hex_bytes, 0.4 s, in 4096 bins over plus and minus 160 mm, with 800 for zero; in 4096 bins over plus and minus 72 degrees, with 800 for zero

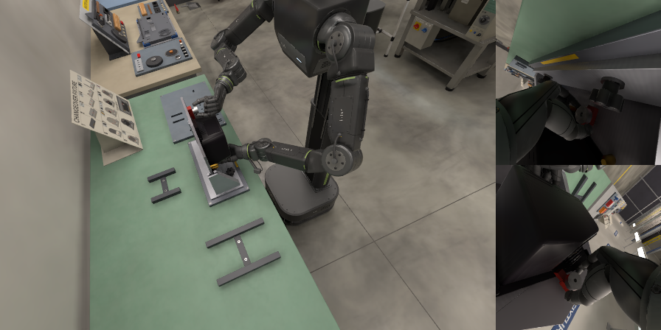R -229 525 610, -93 -1 -38, 36 25 -90, 21, tips 12 14 105, 12 61 105, 5 36 57, -8 33 51, -18 33 45. L -204 739 545, -92 -8 -39, 36 -54 -76, 21, tips 13 -16 105, 12 -62 105, 5 -36 59, -8 -34 52, -18 -33 47. Base. Camera 1701, -9 82 57, 99 11 0

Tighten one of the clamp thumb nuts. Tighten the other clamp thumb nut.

7FA8008127FF8057FAC0F80C8137F68008008008007FC81D80180E82A7FD7FF80D7FD8018067FE8027F3BDF80080080080080080080080281580180881C7FF80D810800800800
